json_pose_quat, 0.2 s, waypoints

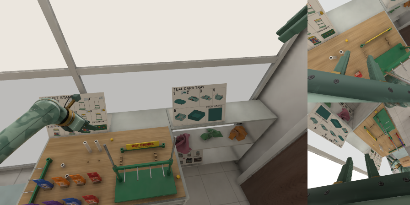R 443 -404 747, 28 31 -91, -84 53 -8, 30. L 527 229 354, 37 -34 -87, -68 -73 -1, 42. Base. Head -7 42. Camera 94 -10 862, 73 -9 -68, -12 -99 0
{"right": {"position": [0.443, -0.404, 0.747], "rotation": [0.203, -0.478, 0.852, 0.070], "gripper": 0.030}, "left": {"position": [0.527, 0.229, 0.354], "rotation": [0.092, 0.899, -0.354, 0.241], "gripper": 0.042}, "base": [0.000, 0.000, 0.000], "head": [-0.125, 0.741]}

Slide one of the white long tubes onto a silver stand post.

{"right": {"position": [0.444, -0.404, 0.747], "rotation": [0.201, -0.481, 0.850, 0.073]}, "left": {"position": [0.561, 0.291, 0.366], "rotation": [0.089, 0.895, -0.224, 0.374]}}
